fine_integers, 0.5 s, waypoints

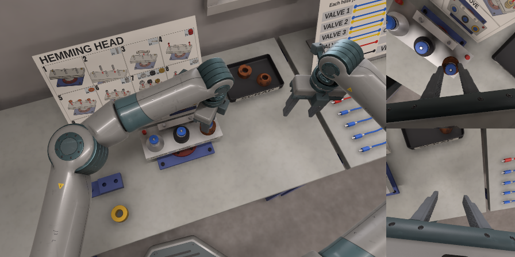R 519 -498 184, 0 0 -100, -27 -96 0, 66. L 563 -229 149, 0 0 -100, 78 -63 0, 38. Base. Camera 234 -95 959, 37 -9 -93, -24 -97 0
51865,-49831,18425,-31089,4282,35,6555,56318,-22915,14861,-28318,-13584,-45,3843,0,0,0

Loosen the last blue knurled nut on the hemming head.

51866,-49825,18432,-31087,4280,36,6555,56335,-22876,14843,-31125,4191,3,3843,3,-6,-2
